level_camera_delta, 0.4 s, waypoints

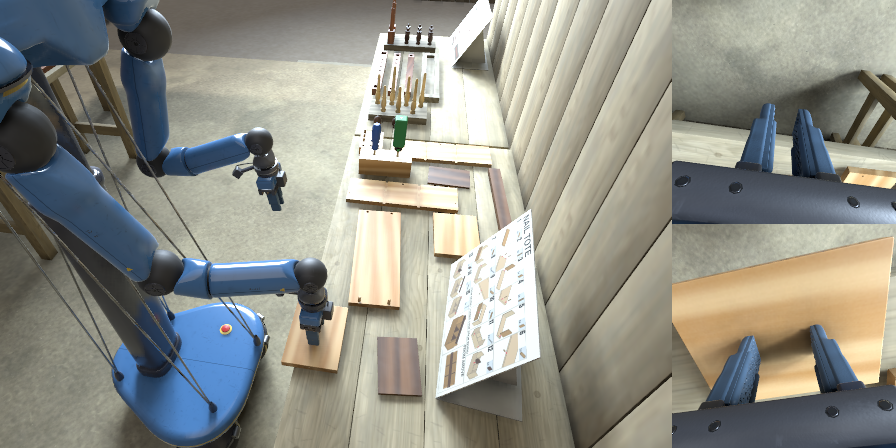R -56 965 607, 2 100 0, 18 0 98, 50. L -183 873 993, 12 99 0, 17 -2 99, 20. Base. Camera 993, 0 69 72, 100 1 0

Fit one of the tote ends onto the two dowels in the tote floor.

R490511501500499502500 L501500500500498501500 B500500500
